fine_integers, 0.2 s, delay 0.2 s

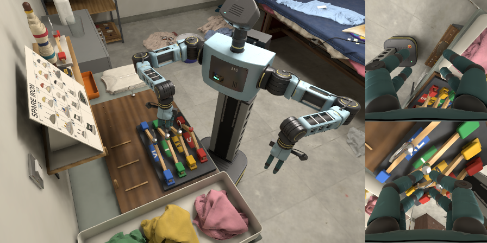R 459 -111 221, 0 0 -100, -93 -36 0, 9, tips 19 -12 131, 19 13 131, -19 13 132, -19 -13 131. L 359 380 229, 0 0 -100, 100 0 0, 54, tips 18 35 131, 19 -35 131, -19 -34 131, -19 35 131. Base. Camera 1030 374 1091, -55 -38 -75, -58 81 2
45862,-11121,22073,-25941,17713,41,862,1866,-1227,13120,1857,1254,13095,-1857,1282,13167,-1857,-1270,13086,35926,37980,22902,-22254,-22155,53,5408,1836,3533,13113,1857,-3495,13082,-1857,-3444,13076,-1857,3501,13098,0,0,0

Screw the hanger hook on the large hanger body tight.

45823,-11121,23588,-31324,2762,43,912,1867,-1202,13126,1857,1272,13120,-1857,1252,13169,-1857,-1318,13101,35919,37990,22903,-22251,-22149,28,5450,1838,3533,13115,1857,-3567,13093,-1857,-3466,13079,-1857,3479,13038,0,3,-3
